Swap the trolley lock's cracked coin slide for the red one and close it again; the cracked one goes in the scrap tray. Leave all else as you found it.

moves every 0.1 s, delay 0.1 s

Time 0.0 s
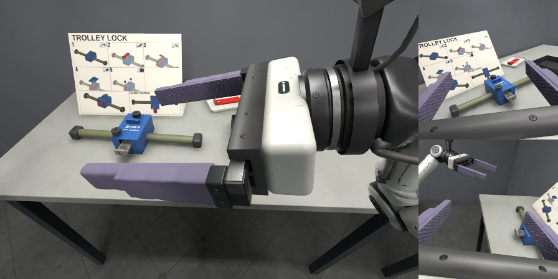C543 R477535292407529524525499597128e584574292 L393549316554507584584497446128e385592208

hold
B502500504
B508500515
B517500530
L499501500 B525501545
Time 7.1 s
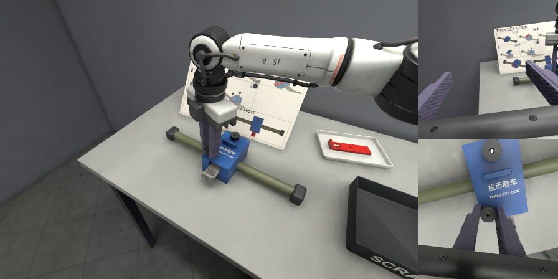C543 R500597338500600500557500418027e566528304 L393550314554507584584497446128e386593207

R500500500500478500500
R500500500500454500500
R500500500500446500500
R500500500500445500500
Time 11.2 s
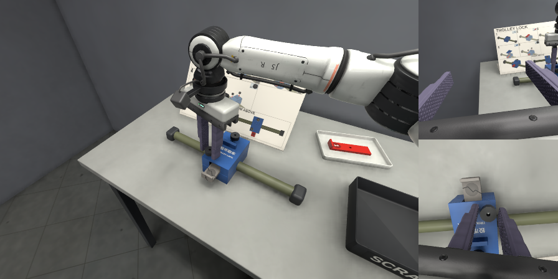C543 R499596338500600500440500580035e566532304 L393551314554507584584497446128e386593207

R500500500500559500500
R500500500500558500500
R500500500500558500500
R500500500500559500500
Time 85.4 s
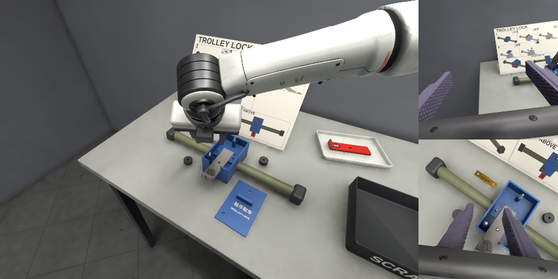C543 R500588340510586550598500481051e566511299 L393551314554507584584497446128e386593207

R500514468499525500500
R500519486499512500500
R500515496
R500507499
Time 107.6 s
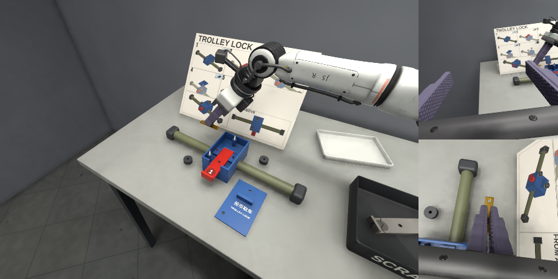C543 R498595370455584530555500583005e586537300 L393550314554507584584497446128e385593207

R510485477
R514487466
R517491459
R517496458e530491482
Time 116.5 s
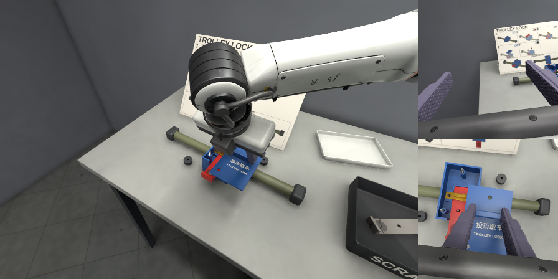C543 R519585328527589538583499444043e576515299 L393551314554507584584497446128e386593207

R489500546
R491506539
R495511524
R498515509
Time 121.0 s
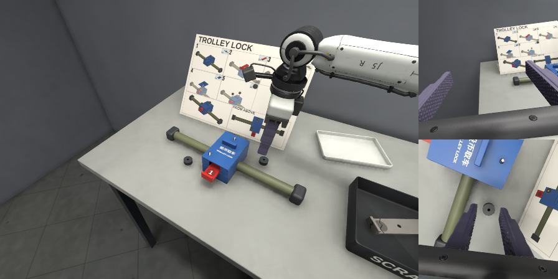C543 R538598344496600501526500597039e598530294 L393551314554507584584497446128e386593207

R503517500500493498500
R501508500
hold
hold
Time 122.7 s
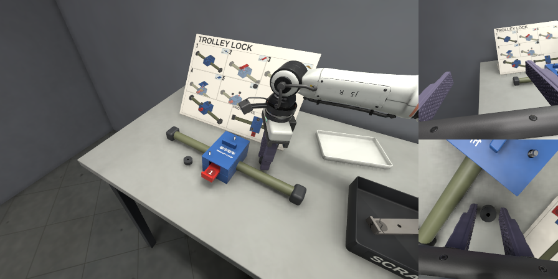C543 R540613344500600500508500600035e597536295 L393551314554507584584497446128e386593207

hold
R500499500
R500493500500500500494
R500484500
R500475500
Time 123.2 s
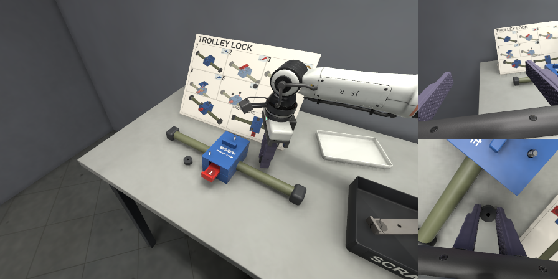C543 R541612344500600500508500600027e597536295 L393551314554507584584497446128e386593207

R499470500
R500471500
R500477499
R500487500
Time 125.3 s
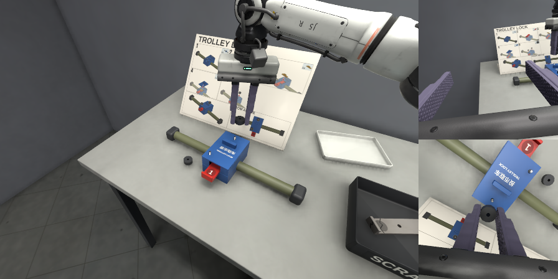C543 R519580356500600499400500507027e573521302 L393546316554507584584497446128e385589208

R498518502500494500500
R500509500500498500500
hold
hold
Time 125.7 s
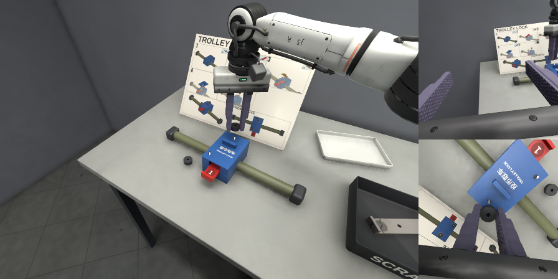C543 R518590356500600500400500495027e570529303 L393550314554507584584497446128e386593206

hold
R500500499
R500501496
R500502495
R501502495
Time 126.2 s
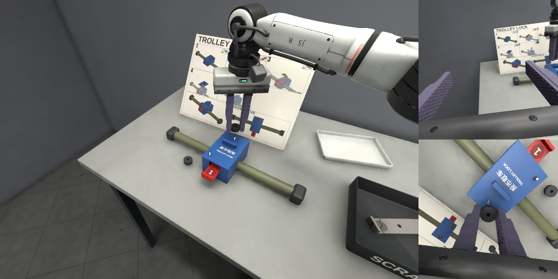C543 R518591355500600500400500495027e571529303 L393550314554507584584497446128e386593207

R501502495
R500503495
R500505497
R500506500
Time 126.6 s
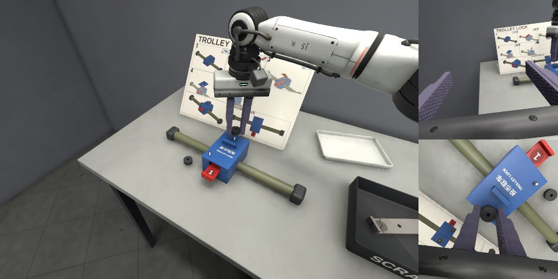C543 R518592353500600500400500495027e573529303 L393550314554507584584497446128e386593207

R500506500
R500505500
R500505500
R500506500
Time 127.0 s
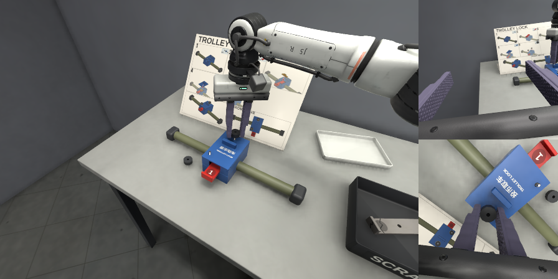C543 R518594353500600500400500495027e574530303 L393550314554507584584497446128e386593207

R500506500
hold
hold
R500501500500525500500
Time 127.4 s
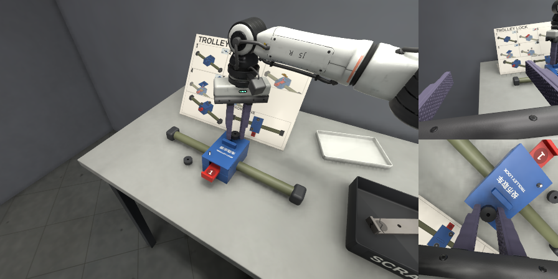C543 R518596353500600500400500495027e574531303 L393550314554507584584497446128e386593207

R500501500500549501500
R500501500500558501500
R500501500500559500500
R500501500500559500500
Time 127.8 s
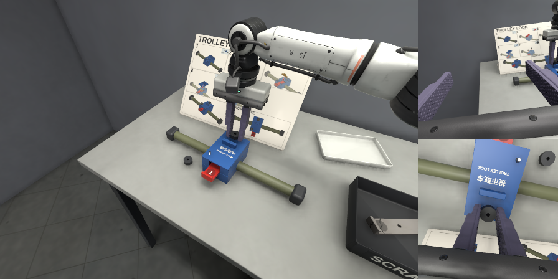C543 R518592354500600500420500560027e573527303 L393546316554507584584497446128e385589208

R500501500500558501500
R500501500500558501500
R500501500500559500500e500494499
R500502500500559500500
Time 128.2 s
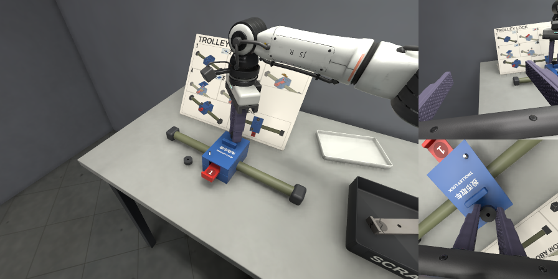C543 R518596353500600500494500600027e574530303 L393550314554507584584497446128e386593207

R500502500500559500500
R500501500500559500500
R500501500500559500500
R500501500500558500500
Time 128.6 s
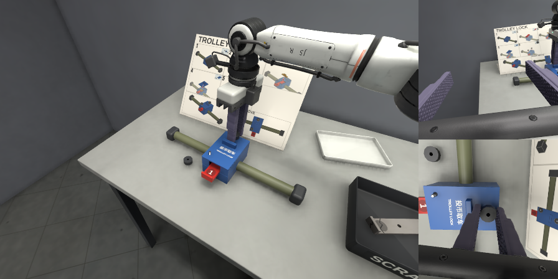C543 R518592354500600500575500567027e573524303 L393546316554507584584497446128e385589208

R500501500500558500500
R500501500500558500500
R500501500500559500500
R500501500500559500500
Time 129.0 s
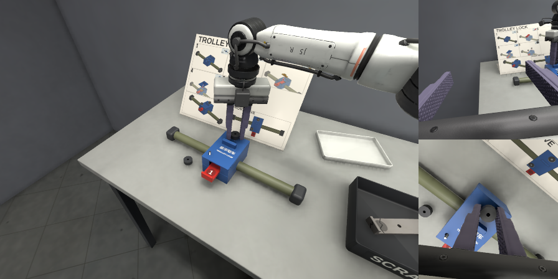C543 R518592354500600500599500485027e573523303 L393546316554507584584497446128e385589208

R500501500500558500500
R500501500500558500500
R500501500500555500510
R500501500500534500506e500495499
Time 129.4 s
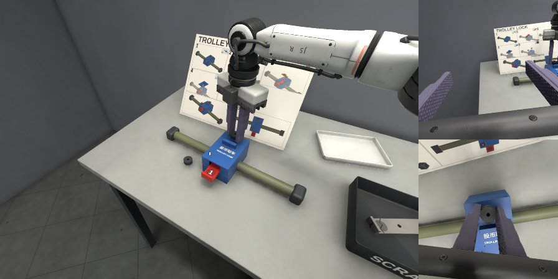C543 R518592354500600500552500415027e573522303 L393546316554507584584497446128e385589208

R500501500500512500500
hold
hold
hold
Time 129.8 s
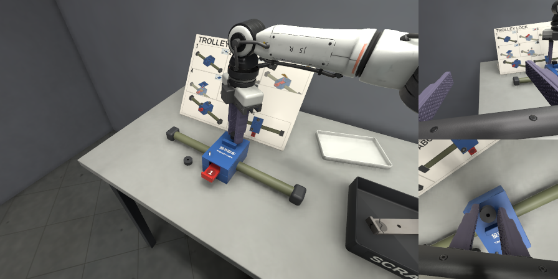C543 R518597353500600500534500406033e573526302 L393551314554507584584497446128e386593206

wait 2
R500493500500475500500
R500487500500451500500
R500490501500442500500
R500497500500442500500
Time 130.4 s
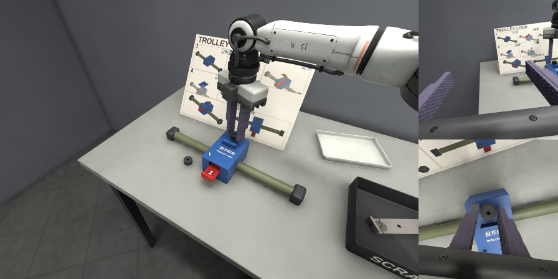C543 R518594353500600500565500424033e573525302 L393551314554507584584497446128e386593206

R500500500500442500500
R500500500500441500500
R500500500500441500500
R500500500500442500500
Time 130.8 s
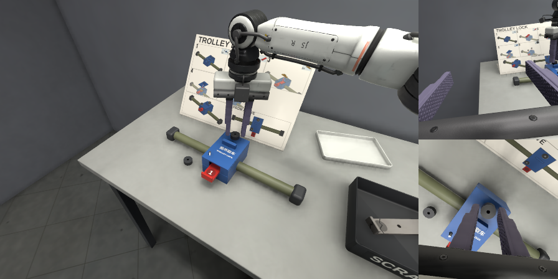C543 R518593353500600500600500502033e573527302 L393551314554507584584497446128e386593206

R500500500500442500500
R500501500500442500500
R500500500500442500500
R500500500500442500500
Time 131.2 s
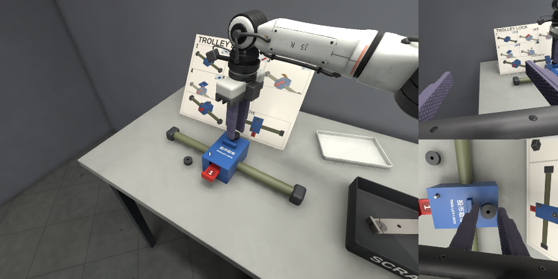C543 R518593353500600500562500578033e573528303 L393551314554507584584497446128e386593207

R500500500500442500500
R500500500500441500500
R500500500500441500500
R500500500500442500500
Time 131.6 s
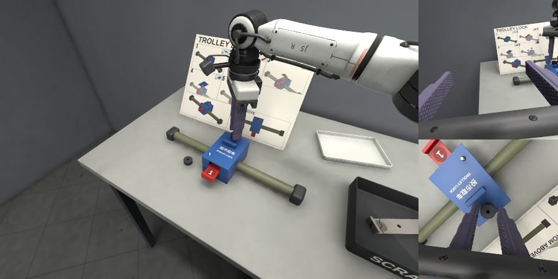C543 R518593353500600500479500598033e573529303 L393551314554507584584497446128e386593206

R500500500500442500500
R500501500500442500500
R500506500500442500500
R500511500500445499490
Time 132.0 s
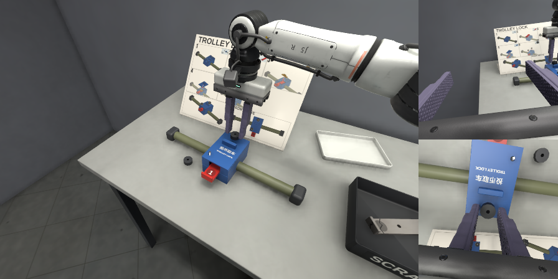C543 R518593353500600500411500546033e574531303 L393551314554507584584497446128e386593207

R501509500500465499500
R500503500
hold
hold
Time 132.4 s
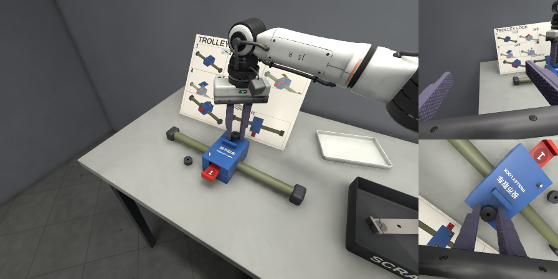C543 R518596353500600500400500495027e574533303 L393551314554507584584497446128e386593206

hold
R500499500500504500494e501497499
R500499500500524500500e502495498
R500500500500546500500
R500500500500557500500
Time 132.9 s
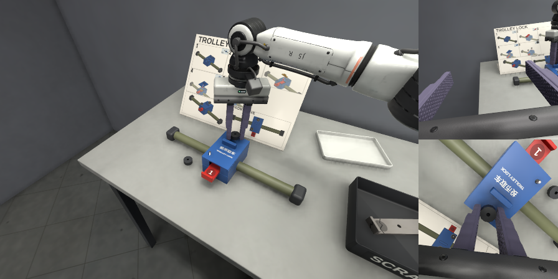C543 R518596353500600500401500511027e574531303 L393551314554507584584497446128e386593206

R500499500500559500500
R500499500500558501500
R500500500501558500500
R500500500500559500500
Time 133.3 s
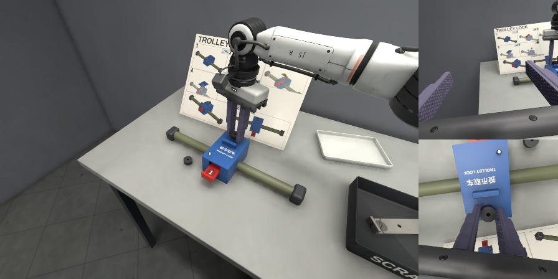C543 R518596353500600500444500583027e574531303 L393551314554507584584497446128e386593207

R500500500500559500500
R500500500500559500500
R500499500500559500500
R500499500501559500500
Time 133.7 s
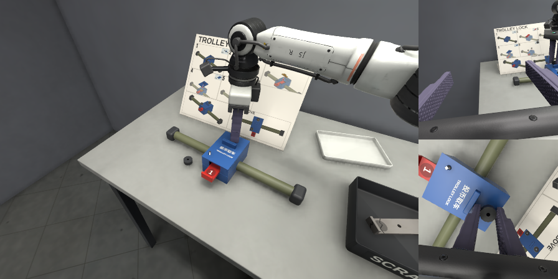C543 R518596353500600500528500596027e574530303 L393551314554507584584497446128e386593207

R500500500501558500500e501494499
R500500500500558500500
R500500501500559500500
R500500501500559500500
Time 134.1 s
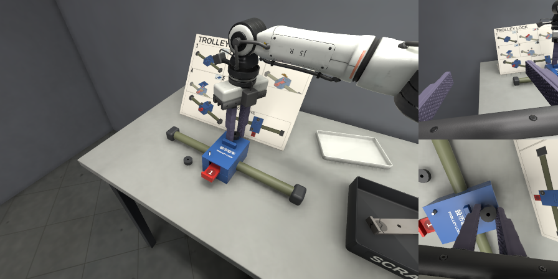C543 R518596353500600500592500539027e574529303 L393551314554507584584497446128e386593207

R500500500500559500500
R500500500500559500500
R500500500500558500500
R500500500500558500500
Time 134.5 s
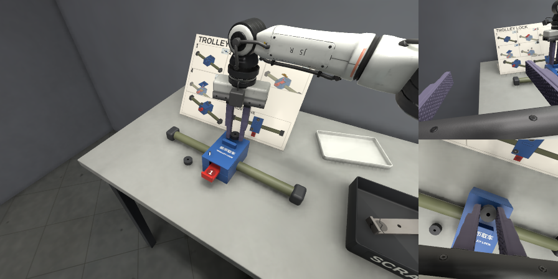C543 R518596353500600500588500453027e573528303 L393551314554507584584497446128e386593207

R500500500500555500510
R500499500500534500506
R500499500500512500500
hold
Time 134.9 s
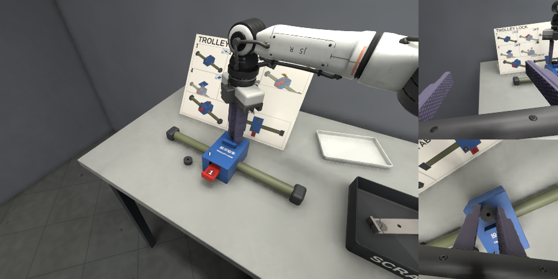C543 R518596353500600500535500406027e573527303 L393551314554507584584497446128e386593207

hold
hold
hold
hold
R500494500500475500500
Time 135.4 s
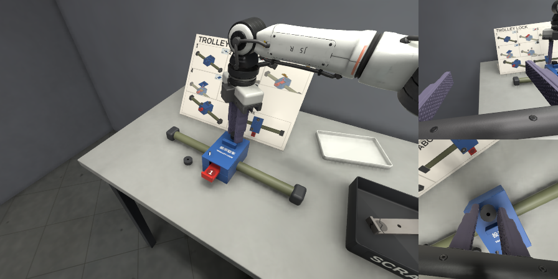C543 R518596353500600500533500406033e573527302 L393551314554507584584497446128e386593207

R500489500500451500500
R500491501500442500500
R500497500500441500500e499498500
R500500500500441500500
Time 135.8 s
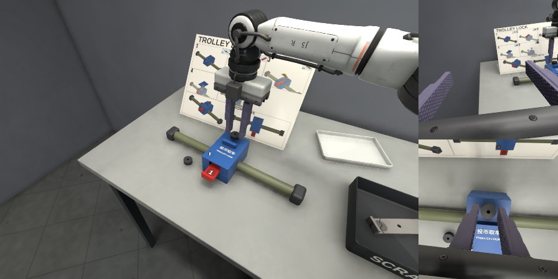C543 R518588354500600500586500448033e573522303 L393546316554507584584497446128e385589208

R500500500501442500500
R500500500500442500500
R500500500500441500500
R500500500500441500500
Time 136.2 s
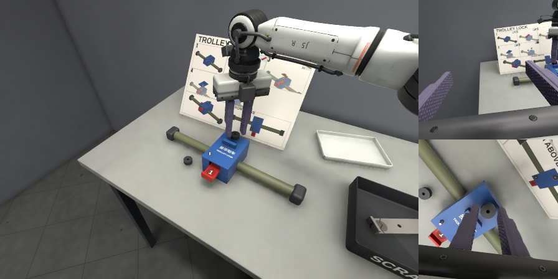C543 R518592353500600500594500534033e573527303 L393550314554507584584497446128e386593207

R500501500500442500500
R500500500500442500500
R500500500500442500500
R500500500500441500500
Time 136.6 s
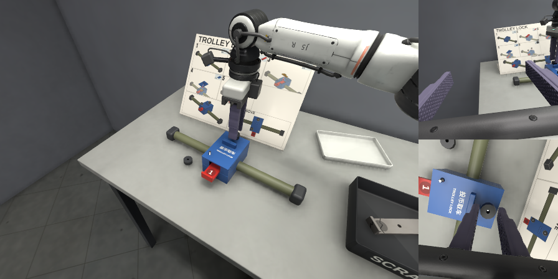C543 R518592353500600500534500594033e574528303 L393550314554507584584497446128e386593207

R500500500500441500500
R500500500500442500500
R500500500500442500500
R500500500500441499500
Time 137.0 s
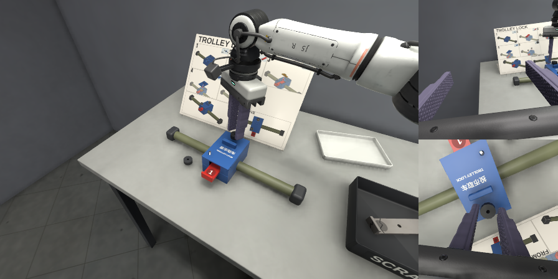C543 R518592353500600500449500586033e574530303 L393550314554507584584497446128e386593207

R500501500500441499500
R500507500500441500500
R500511500500445500490
R500509500500466500500
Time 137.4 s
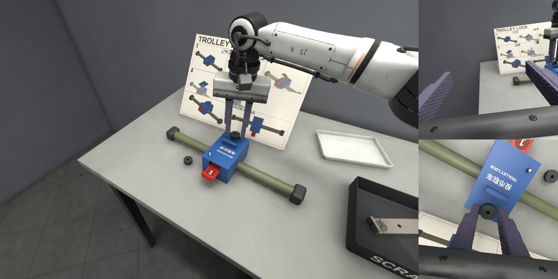C543 R518590354500600500401500516033e573527303 L393546316554507584584497446128e385589208

R500503500500488500500
hold
R500500500500504500500
R500500500500525500494
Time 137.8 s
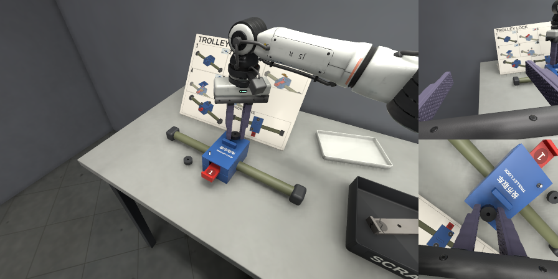C543 R518596353500600500400500495027e574532303 L393550314554507584584497446128e386593207

R500500500500547500500e499494500
R500500500500557500500
R500501500500558500500
R500500500500558500500
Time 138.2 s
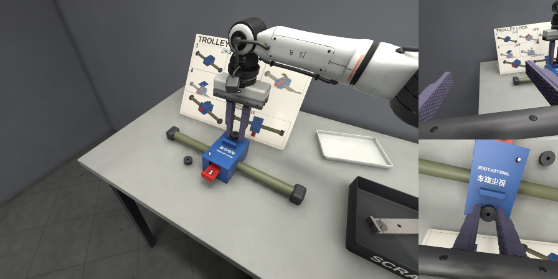C543 R518592354500600500420500560027e573527303 L393546316554507584584497446128e385589208

R500500500500559500500
R500500500500559500500
R500500500500559500500
R500500500500559500500
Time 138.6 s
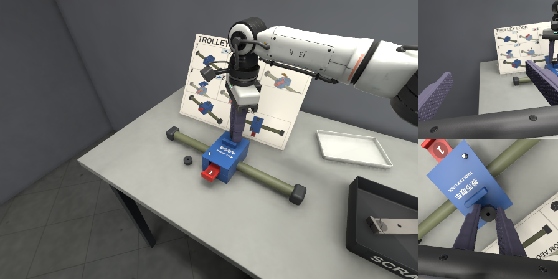C543 R518596353500600500495500600027e574530303 L393550314554507584584497446128e386593207

R500500500500559500500
R500500500500558500500
R500500501500558500500
R500500501500559500500
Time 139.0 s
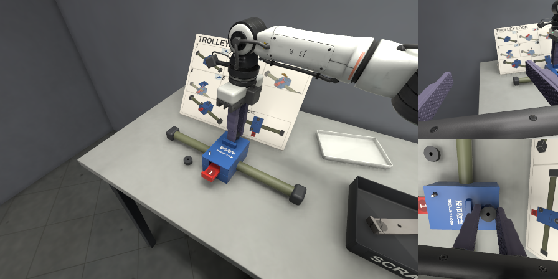C543 R518596353500600500574500567027e574530303 L393550314554507584584497446128e386593207

R500500501501559500500
R500500501501559500500
R500500501500559500500
R500501501500559500500e499493499
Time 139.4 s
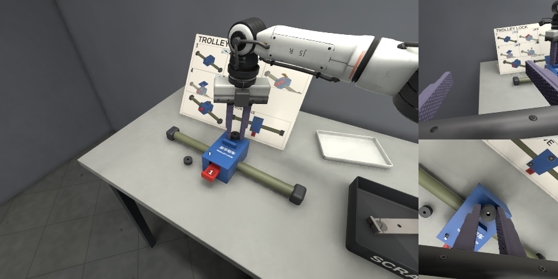C543 R518596353500600500599500485027e573529303 L393550314554507584584497446128e386593207

R500501501500558500500
R500500501500558500500
R500500501500555500510
R500500500500534500506
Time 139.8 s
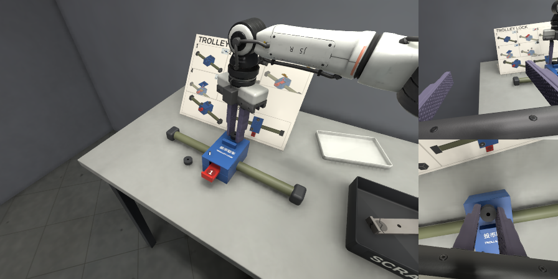C543 R518592354500600500551500414027e573523303 L393546316554507584584497446128e385589208

R500500500500512500500
hold
hold
hold
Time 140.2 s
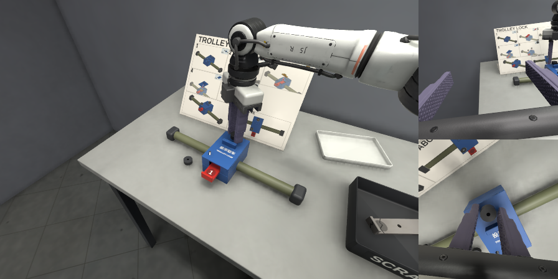C543 R518596353500600500533500406033e573526302 L393551314554507584584497446128e386593207

R500500500
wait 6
R500501499
hold
R500500500
hold
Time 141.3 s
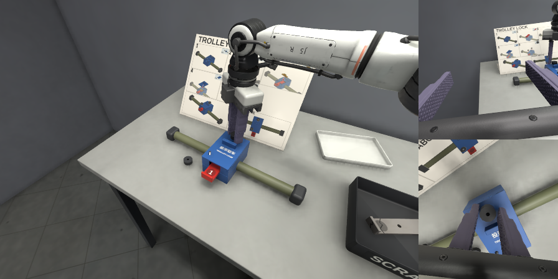C543 R518596353500600500534500406033e573527302 L393551314554507584584497446128e386593207

R500496500500487500500
R500490500501463500500
R500489500501447500500
R500494500500442500500
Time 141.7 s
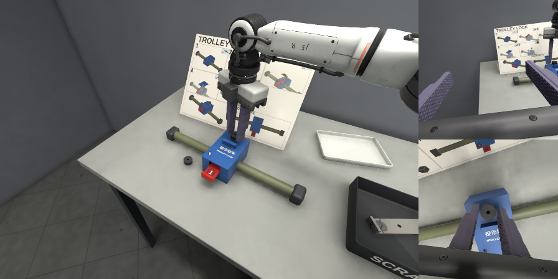C543 R518593353500600500565500424033e573526302 L393551314554507584584497446128e386593207

R500499501500442499500
R500501500500442499500
R500500500500441500500
R500500500500441500500
